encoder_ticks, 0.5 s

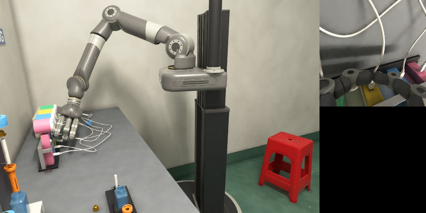R joints 28 62 35 106 -1 12 -122, 627 135 39, 21 48 -85, -30 86 41, 0, tips 0 -13 158, 30 126 155, 0 9 160, -30 126 155. Torso joints 830. Base. Camera 234 1105 462, -6 -96 -28, -100 7 -4
2369,2752,2443,3249,2041,2187,658,0,0,-13,158,30,126,155,0,9,160,-30,126,155,830,0,0,2048

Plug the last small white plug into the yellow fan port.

2371,2748,2446,3246,2040,2193,659,0,0,-9,156,30,126,155,0,3,158,-30,125,156,830,0,0,2048
